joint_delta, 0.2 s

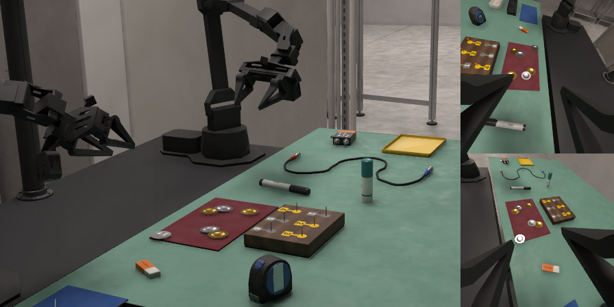R joints 31 -41 139 42 40 101, 260 -249 214, 37 72 -58, 92 -20 34, 66. L joints 26 -8 114 54 70 88, 301 179 210, -16 -77 -62, -98 19 2, 66. Camera 1100 -1295 573, -48 83 -27, 87 49 -4

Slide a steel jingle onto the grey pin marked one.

L500500500500500500491
